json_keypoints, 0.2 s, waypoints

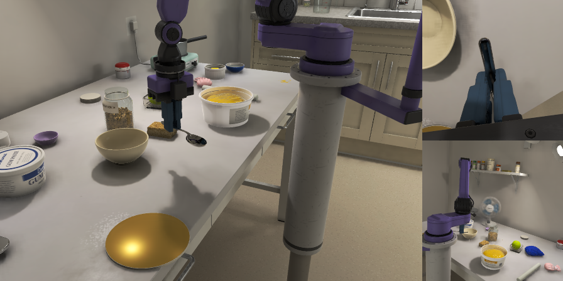R 366 -71 103, 0 0 -100, -97 -25 0, 10. Camera 573 744 462, -32 -84 -43, -94 35 0
{"arm": {"points": [365.5, -71.2, 222.8, 380.7, -67.5, 102.8, 351.5, -74.9, 102.7]}}

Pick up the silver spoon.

{"arm": {"points": [360.9, -85.3, 256.4, 371.1, -85.3, 136.4, 351.4, -88.8, 136.4]}}
